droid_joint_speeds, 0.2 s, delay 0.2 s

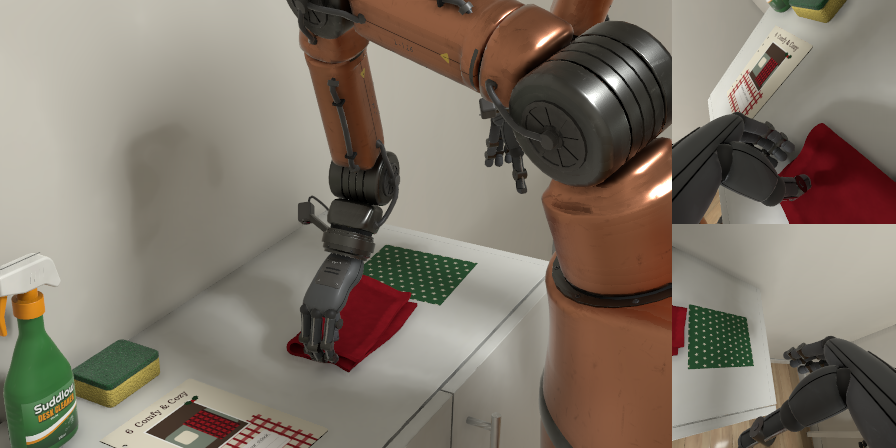R joints -58 60 -32 115 61 -13 -24, 455 67 199, 0 0 -100, 100 0 0, 81, tips 13 -10 103, 18 89 104, 3 90 105, -11 90 102. L joints 24 64 4 98 112 -53 -1, 381 329 25, 9 -9 -99, 73 -67 13, 28, tips 13 -19 104, 18 -60 105, 3 -60 105, -10 -60 102. Torso joints 244. Camera -807 615 726, 89 -22 -40, -25 -97 0

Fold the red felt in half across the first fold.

[0.00, 0.00, 0.00, 0.00, 0.00, 0.00, 0.00, 0.00, 0.000, 0.000, 0.000, 0.000, 0.000, 0.000, 0.000, 0.000, 0.000, 0.000, 0.000, 0.000, 0.00, 0.07, -0.01, -0.06, -0.01, 0.01, 0.01, 0.65, 0.000, 0.000, 0.000, 0.000, 0.000, 0.000, 0.000, 0.000, 0.000, 0.000, 0.000, 0.000, 0.000]
